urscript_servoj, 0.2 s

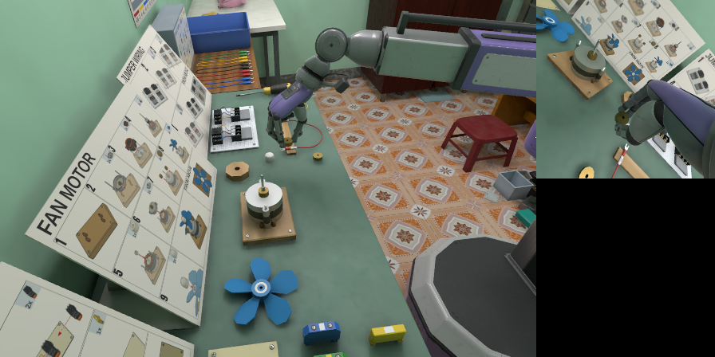R joints 16 96 132 19 -64 -32, 741 -124 97, 0 0 -100, 97 23 0, 17, tips 15 31 122, 24 64 123, 6 63 122, -8 28 65, -17 31 56. Torso joints 532. Base. Camera 816 528 538, -2 -76 -65, -99 9 -7
servoj([0.2733, 1.6789, 0.132, 0.3275, -1.1179, -0.5631])
rq_move(208)
set_thumb([0.015, 0.031, 0.122])
set_index([0.024, 0.064, 0.123])
set_middle([0.006, 0.063, 0.122])
set_ring([-0.008, 0.028, 0.065])
set_little([-0.017, 0.031, 0.056])
set_torso([0.532])
set_base([0.000, 0.000, 0.0000])

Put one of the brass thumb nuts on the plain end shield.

servoj([0.1869, 1.7154, 0.147, 0.2240, -1.1090, -0.3766])
rq_move(249)
set_thumb([0.018, 0.047, 0.117])
set_index([0.023, 0.054, 0.121])
set_middle([0.006, 0.056, 0.120])
set_ring([-0.008, 0.028, 0.063])
set_little([-0.016, 0.030, 0.058])
set_base([0.000, 0.000, -0.0002])
